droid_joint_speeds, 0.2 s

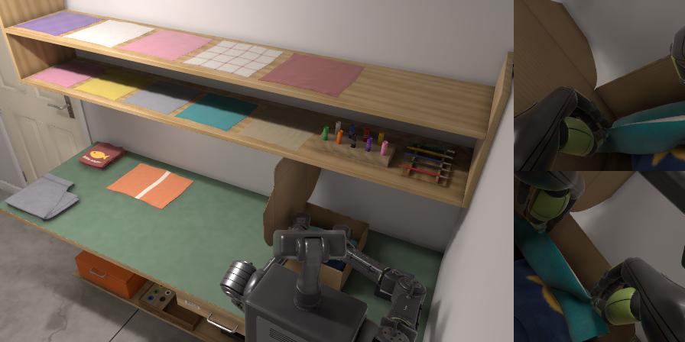R joints 71 2 -89 73 10 -57 68, 622 116 106, 46 1 -89, 82 38 43, 0, tips 17 47 121, 22 58 125, 4 57 124, -13 54 121, -28 56 109. L joints 24 14 -13 101 -16 -65 40, 617 266 110, 46 10 -88, -80 -37 -46, 0, tips 15 -43 122, 22 -56 126, 3 -54 125, -12 -50 122, -27 -52 110. Torso joints 441. Base. Camera -668 -260 1384, 70 42 -58, 52 -86 0

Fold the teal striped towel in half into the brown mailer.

[-0.11, 0.07, 0.01, 0.23, 0.04, -0.17, 0.02, 1.00, 0.000, 0.000, 0.000, 0.000, 0.000, 0.000, 0.000, 0.000, 0.000, 0.000, 0.000, 0.000, 0.000, 0.000, 0.000, -0.21, 0.02, 0.01, 0.20, 0.00, -0.13, -0.02, 1.00, 0.000, 0.000, 0.000, 0.000, 0.000, 0.000, 0.000, 0.000, 0.000, 0.000, 0.000, 0.000, 0.000, 0.000, 0.000, 0.000, 0.000, 0.000, 0.00]
